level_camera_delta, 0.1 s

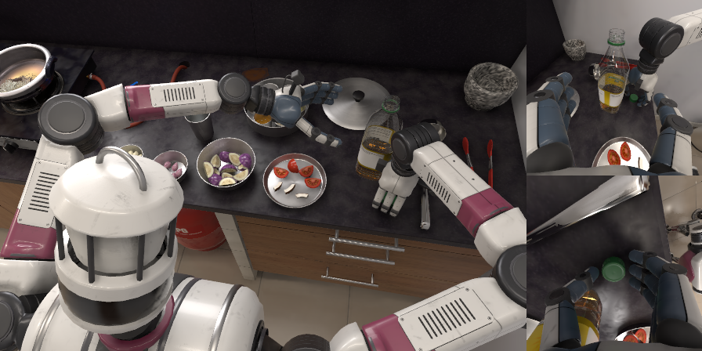R 259 856 438, 0 100 0, -51 0 -86, 45, tips 0 -33 145, 23 30 147, 0 30 147, -23 30 147. L 107 656 544, 94 35 -4, -5 0 -100, 120, tips 0 70 145, 23 -68 147, 0 -68 147, -23 -68 147. Camera 878, -7 85 52, 100 8 0

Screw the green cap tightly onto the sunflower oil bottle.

R500502500500500500491t500505500i500495500m500495500r500495500 L500500500500500500501t500501500i500500500m500500500r500500500
